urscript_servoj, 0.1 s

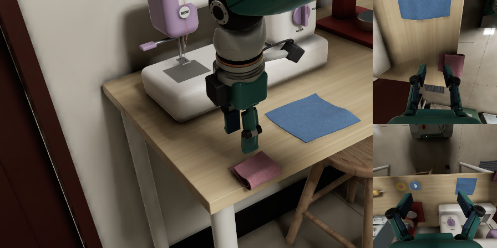R joints -30 51 54 -17 86 33, 550 24 989, 0 0 -100, 0 100 0, 96. L joints 18 49 64 -15 52 74, 628 384 808, 18 -7 -98, -98 5 -19, 40. Torso joints 471. Camera 134 689 1214, 77 -33 -54, -47 -87 -13
servoj([-0.5306, 0.8925, 0.9434, -0.3001, 1.4929, 0.5826]) # right
rq_move(0) # right
servoj([0.3205, 0.8581, 1.1140, -0.2583, 0.9155, 1.2918]) # left
rq_move(148) # left
set_torso([0.471])

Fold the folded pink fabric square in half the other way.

servoj([-0.5307, 0.8913, 0.9457, -0.3004, 1.4913, 0.5830]) # right
servoj([0.3785, 0.7647, 1.2738, -0.0813, 0.7640, 1.1194]) # left
rq_move(140) # left
